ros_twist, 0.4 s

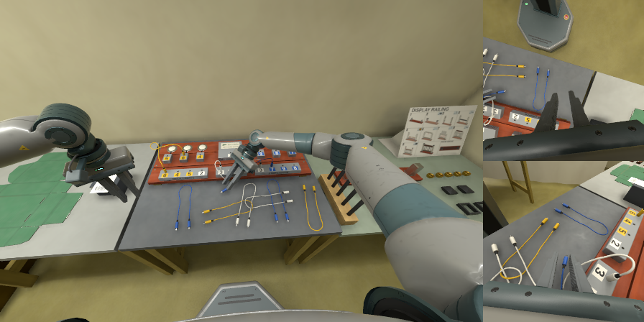R 583 28 54, -38 59 -72, 84 55 0, 26. L 434 325 241, 0 0 -100, -42 91 0, 26. Base. Camera 136 -4 686, 68 -5 -73, -8 -100 0

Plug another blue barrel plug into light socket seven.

right_twist: {linear: {x: 0.001, y: 0.003, z: -0.002}, angular: {x: -0.01, y: 0.01, z: -0.01}}
right_gripper: {position: 0.026}
left_twist: {linear: {x: 0.000, y: 0.000, z: 0.000}, angular: {x: 0.00, y: 0.00, z: 0.00}}
left_gripper: {position: 0.026}
cmd_vel: {linear: {x: 0.000, y: 0.000}, angular: {z: 0.000}}
